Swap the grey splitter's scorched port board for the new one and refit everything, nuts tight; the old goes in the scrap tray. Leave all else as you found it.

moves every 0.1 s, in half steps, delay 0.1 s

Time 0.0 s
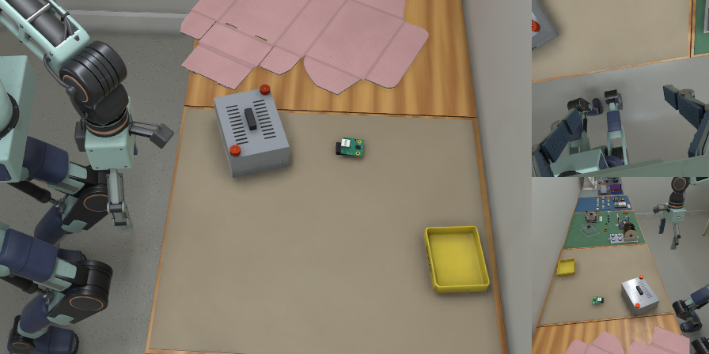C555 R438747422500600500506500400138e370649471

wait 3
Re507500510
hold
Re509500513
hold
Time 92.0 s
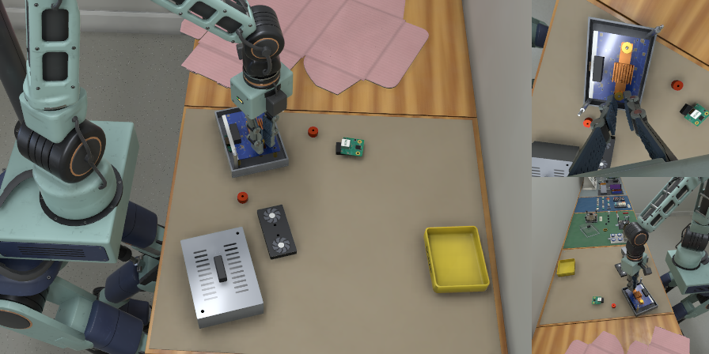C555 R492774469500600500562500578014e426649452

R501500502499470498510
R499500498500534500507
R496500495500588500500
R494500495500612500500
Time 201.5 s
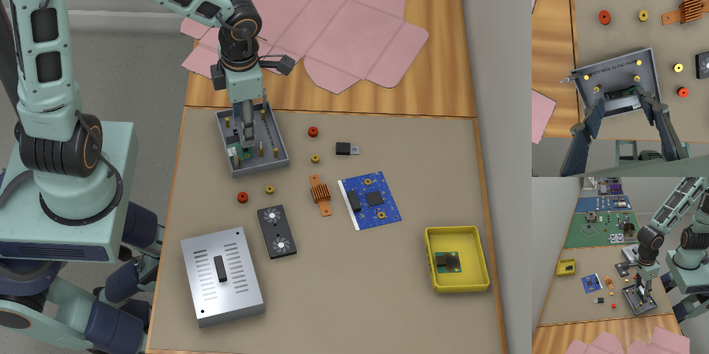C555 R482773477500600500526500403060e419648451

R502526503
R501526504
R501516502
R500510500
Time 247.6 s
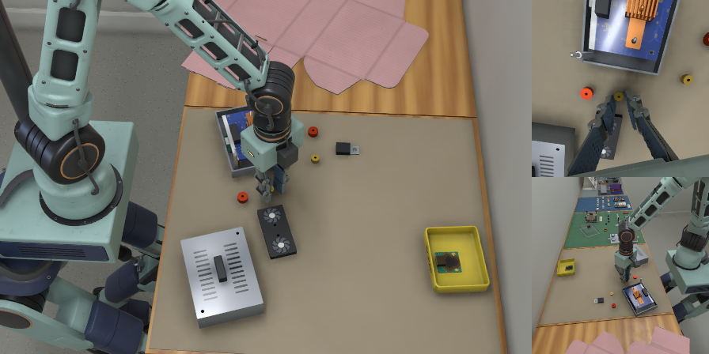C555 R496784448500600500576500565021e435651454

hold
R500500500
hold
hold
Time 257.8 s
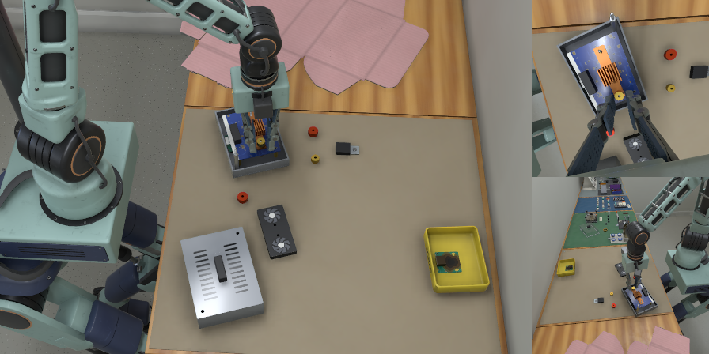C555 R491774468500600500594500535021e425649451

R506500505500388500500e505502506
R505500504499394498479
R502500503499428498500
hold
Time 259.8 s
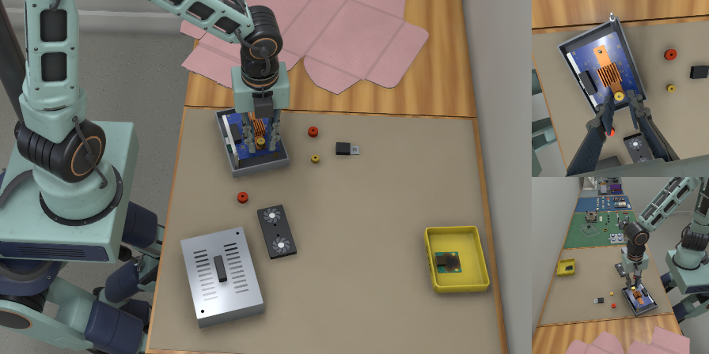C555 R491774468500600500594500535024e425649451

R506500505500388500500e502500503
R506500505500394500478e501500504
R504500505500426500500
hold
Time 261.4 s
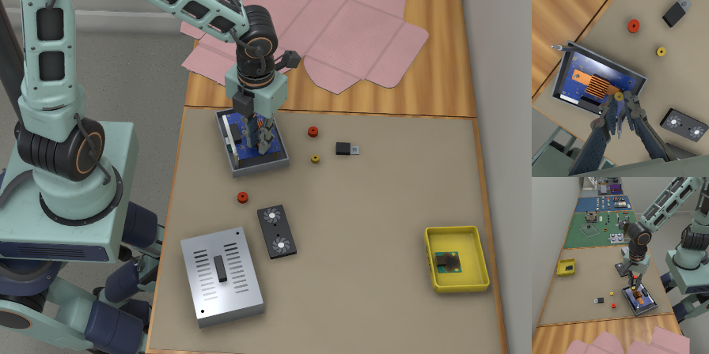C555 R489774468500600500582500443014e423649452

hold
hold
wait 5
R503498498500452500510
R505498496500406500507
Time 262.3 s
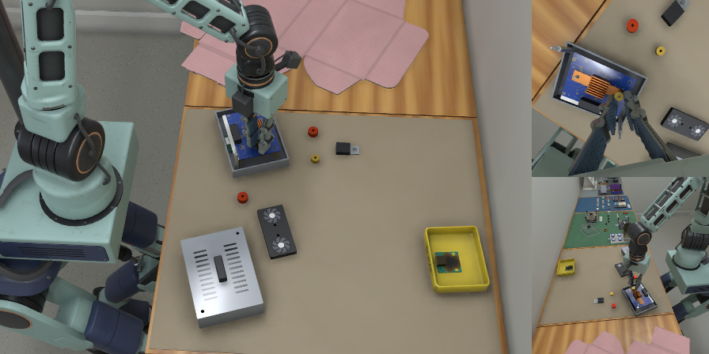C555 R489774468500600500584500446014e423649452

R508498497500390500500
R507500500500388500500
R507500502500388500500
R508500504500390500500
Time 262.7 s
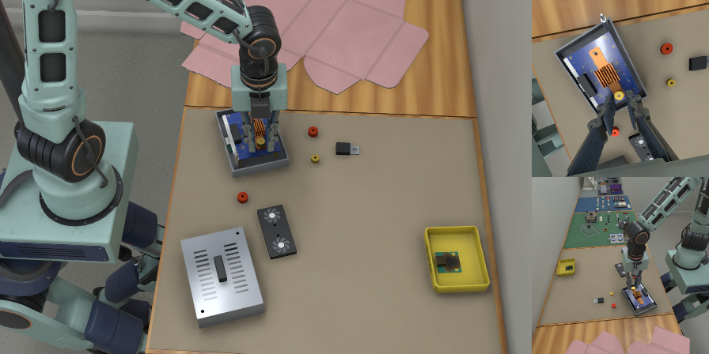C555 R491774468500600500597500525022e425649451

R506500505500388500500
R505500504499394498478e504500505
R502500503499426498500
hold
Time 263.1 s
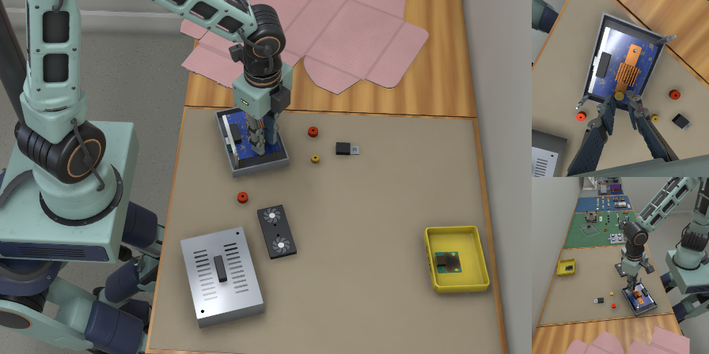C555 R492774469500600500551500586017e426649452

R498500497500532500500
R496500495500584500500
R494500495501608502500
R492500496501612502500
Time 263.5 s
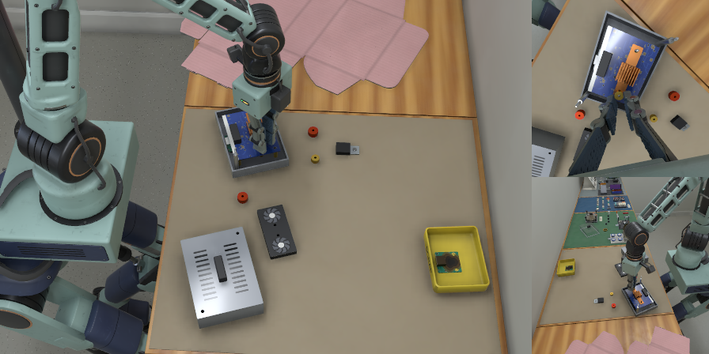C555 R492774468500600500576500565014e425649451

R493500498500612500500
R493500500500612500500
R493500500500614500500e492502509
R494500502500606500500
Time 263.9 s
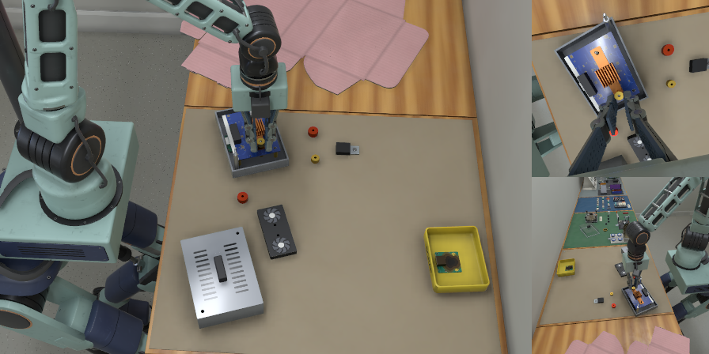C555 R490774468500600500599500487014e424648452

R495500504500574500500
R498500501500528500510
R503500500500468500507
R506500498500416500500
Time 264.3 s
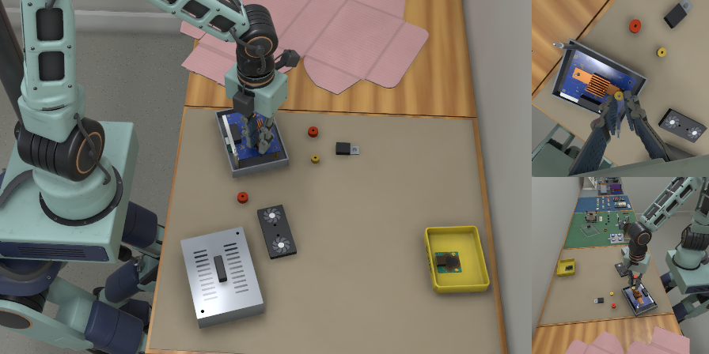C555 R490774468500600499589500455020e423649452

R509500498500392500500
R507500500500388500500
R507500502500388500500
R507500502500388500500
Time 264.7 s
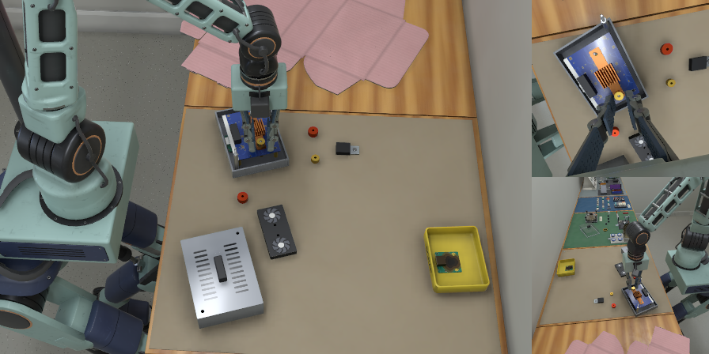C555 R491774468500600500597500525021e425649451

R507500502500388500500
R505500504500394500479
R502500503500426500500
hold
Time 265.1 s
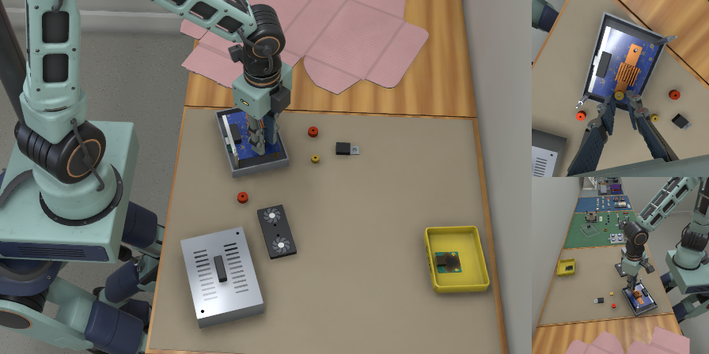C555 R492774469500600500550500586018e426649451

R499500498500534500500e496500508
R496500495500586500500
R495500496500608500500
R495500496500612500500
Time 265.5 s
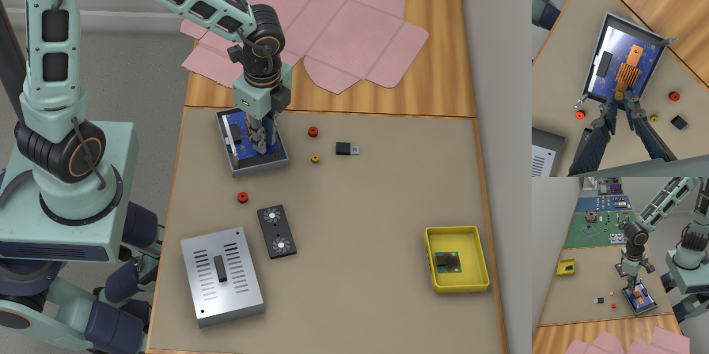C555 R492774468500600500576500564014e425649451

R493500498500612500500
R493500500500612500500
R493500500500612500500e493500508
R494500502500606500500
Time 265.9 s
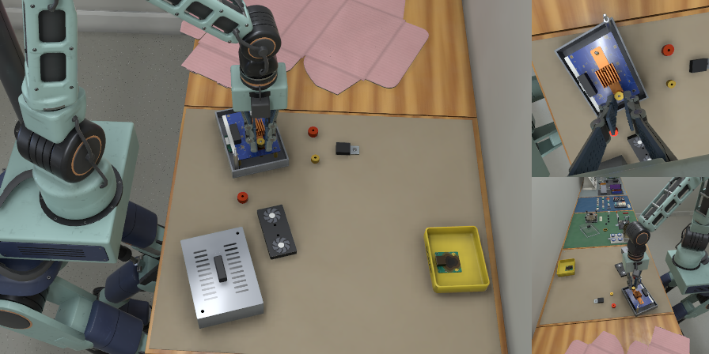C555 R490774468500600500597500476014e424648452

R497500502500574500500
R498500501500528500510
R502500499500468500507
R506500498500416500500
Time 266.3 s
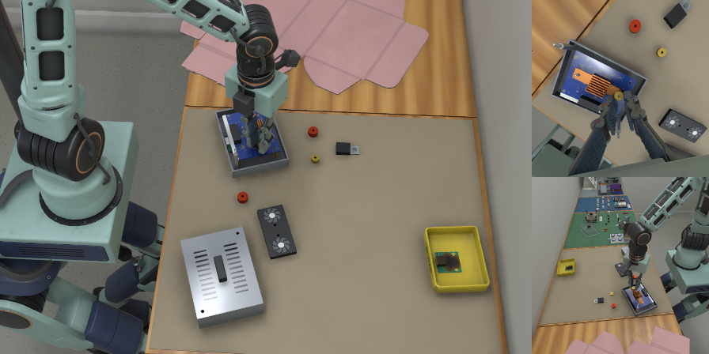C555 R489774468500600500586500449016e423648452

R508500497500392500500
R507500500500386500500
R508500501500388500500
R508500504500390500500
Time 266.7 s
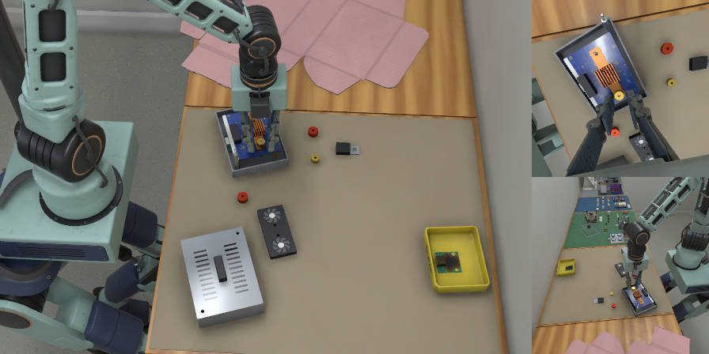C555 R491774468500600500594500535022e425649451

R506500505500388500500
R504500505500394500493e504502505
R502500503500426500500
hold
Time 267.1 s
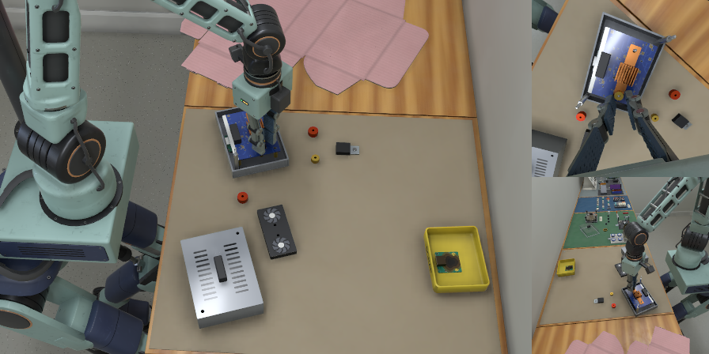C555 R492774469500600500551500586015e426649452

R499500498500534500500
R496500495500586500500
R494500495500608500500
R492500496500612500500
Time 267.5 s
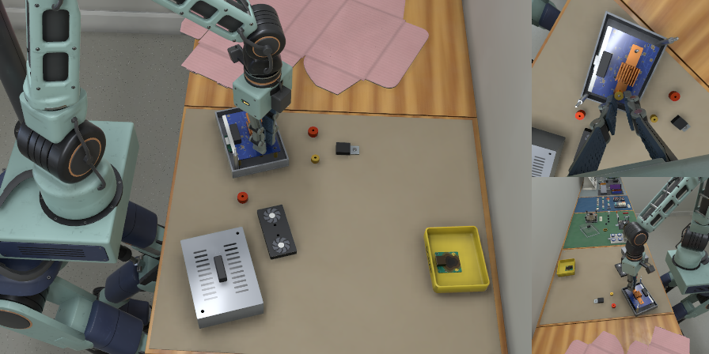C555 R492774468500600500577500564015e425649451

R493500498500612500500
R493500500500612500500
R493500500500612500500e493500510
R494500502501604502500
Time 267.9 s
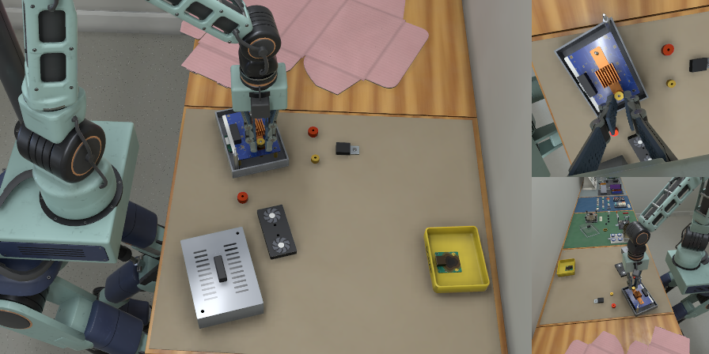C555 R490774468500600500599500486015e423648452

R497500502501574502500
R498500501500528500506
R502500499500468500500
R505500496500416500500
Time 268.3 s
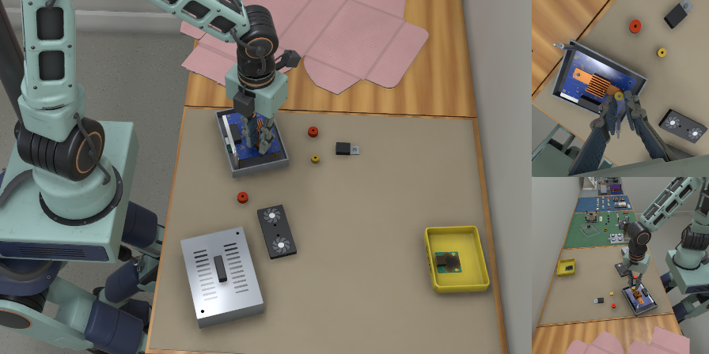C555 R489774468500600500586500449021e423648452

R509500498500392500500
R508500501500388500500
R507500502500388500500
R507500502499388498500
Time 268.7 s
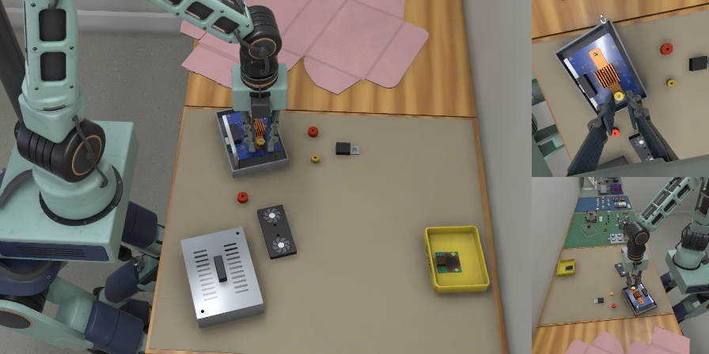C555 R491774468500600500597500525021e425649451

R505500504499388498500
R505500504500394500493
R504500502500426500500
hold
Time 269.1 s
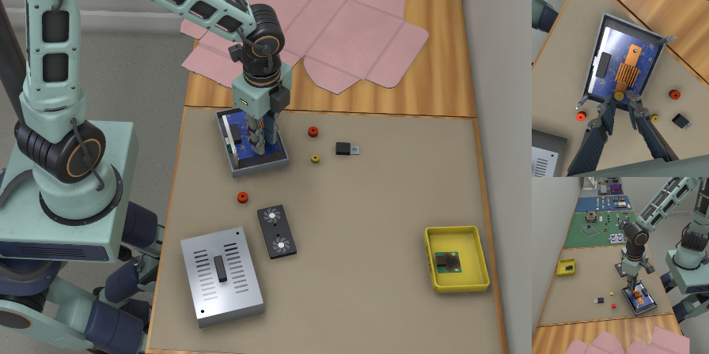C555 R492774469500600500551500586015e426649451

R499500498500534500500e496502508
R496500495500586500500
R495500496500606500500
R493502498500612500500
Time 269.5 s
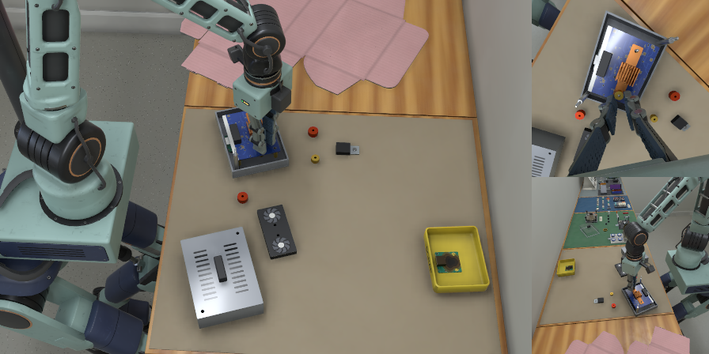C555 R492774468500600500576500565015e425649451

R492502499500614500500
R493500500500612500500
R492500503501612502500e493500508
R492500503501606502500e493500510
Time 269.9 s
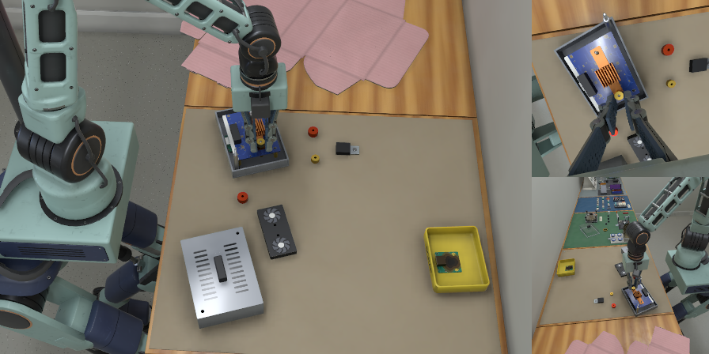C555 R490774468500600500597500476015e424649452

R495500504500574500500
R498502501500536500500
R500500500500514500500
hold
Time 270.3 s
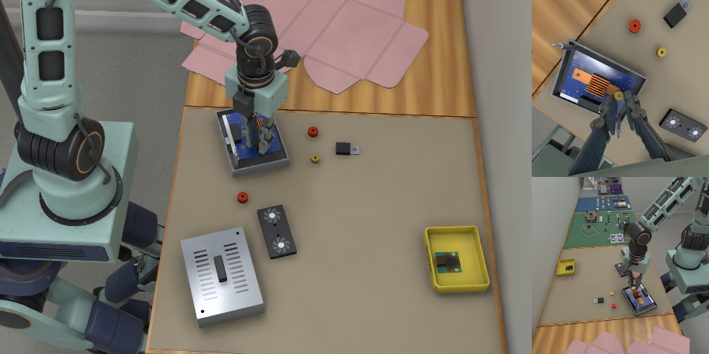C555 R489774468500600500582500443015e423649452

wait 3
R502502499
hold
hold
R503502498500454500506
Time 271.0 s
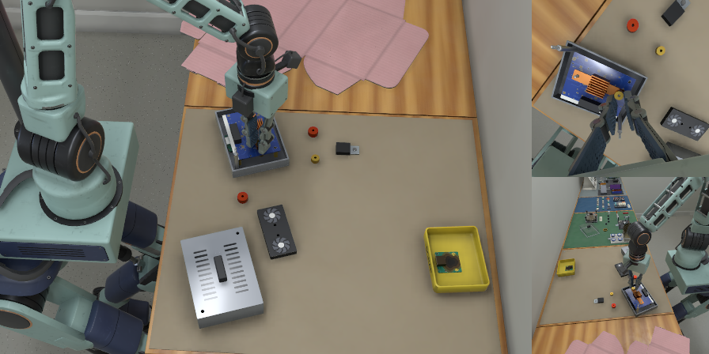C555 R489774468500600500585500447016e423649453

R508502497500406500500
R509502498500390500500
R507500500500388500500
R507500502500390500500
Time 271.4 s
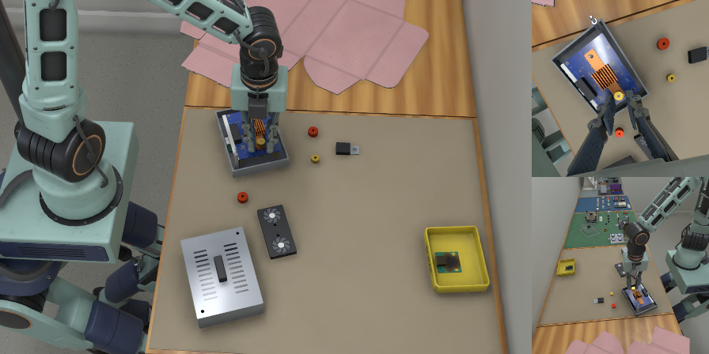C555 R491774468500600500597500526021e425649452

R507500502500390500500
R505500504500388500500
R504500505500394500494
R504500505500426500500
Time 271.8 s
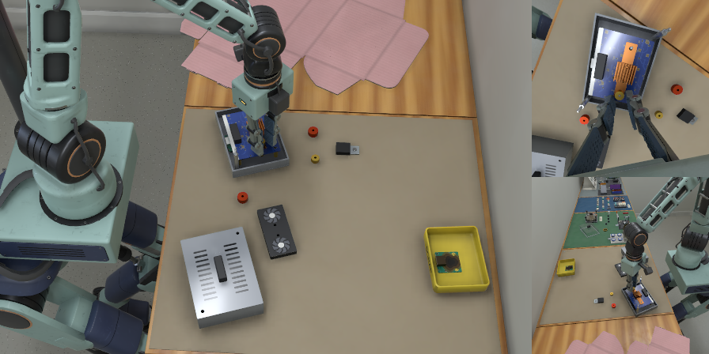C555 R492774469499600500557500582020e426649451

hold
R499500498502532499500e494500505
R496500495500584497500
R494500495500608500500
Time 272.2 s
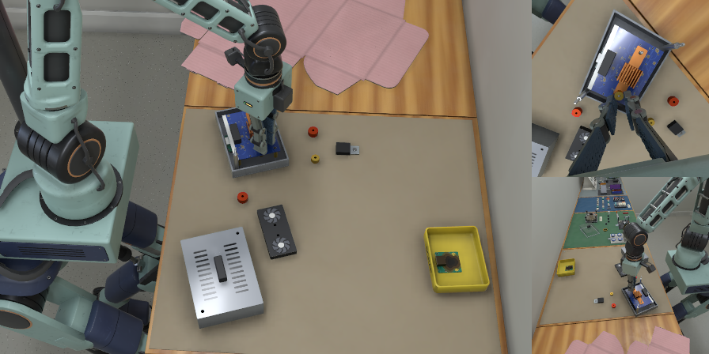C555 R492774468500600500576500565016e426649452

R494500495500612500500
R493500498500612500500
R493500500500612500497
R494500502501612502496e494500509
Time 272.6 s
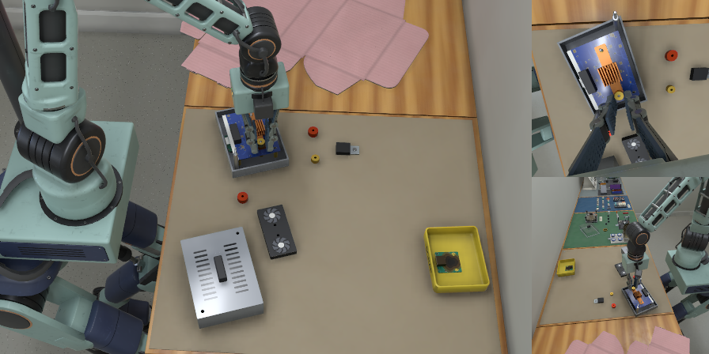C555 R490774468500600500600500497016e424649451

R494500502501606502508
R497500502500574500500
R498500501500530500510
R502500499500468500506
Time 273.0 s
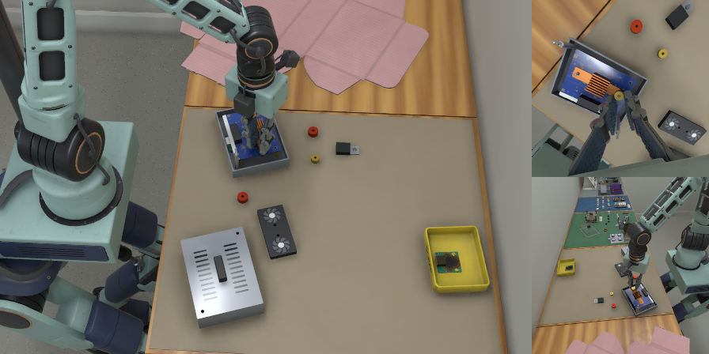C555 R490774468500600500584500446021e423649452

R505500496500416500500
R508500497500392500500
R507500500500388500500
R507500502500386500500
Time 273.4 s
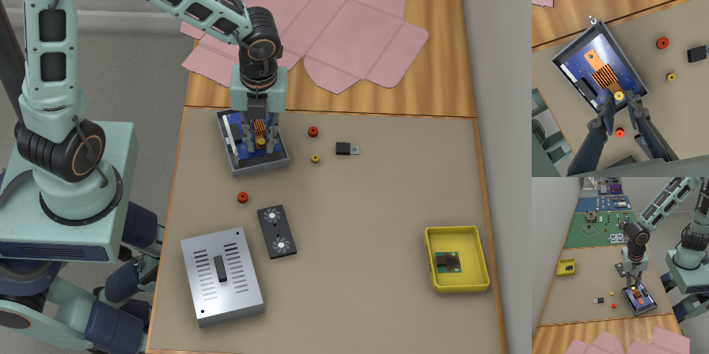C555 R491774468500600500599500514022e425649451

R508500504500386500500
R506500505500388500500e505502506
R504500505499394498493
R502500503499428498500
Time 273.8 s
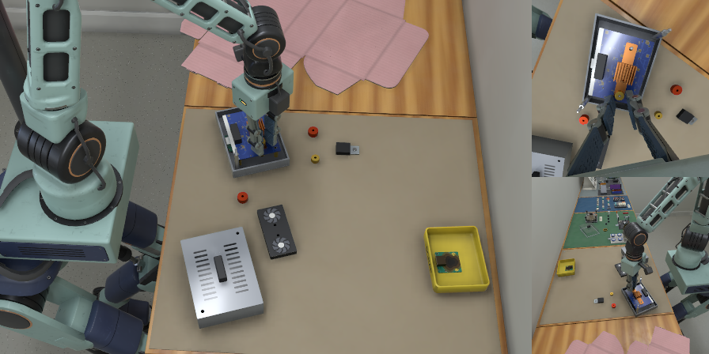C555 R492774469500600500551500586019e426649452

hold
R499500498500532500500
R496500495500584500500
R494500495500608500500
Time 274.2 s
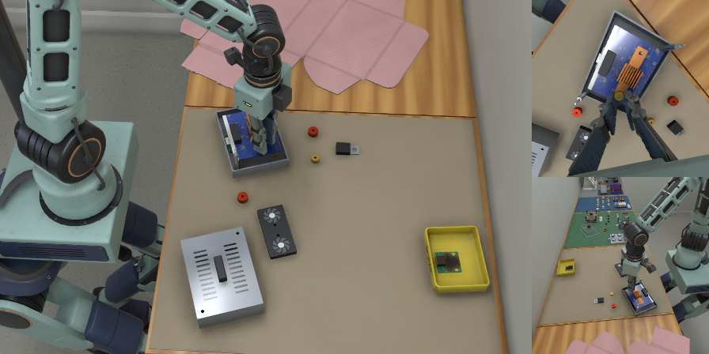C555 R492774468500600500577500564015e426649452

R494500495500612500500
R493500498500612500500
R492500499501614502500e493500508
R493500500501612502500
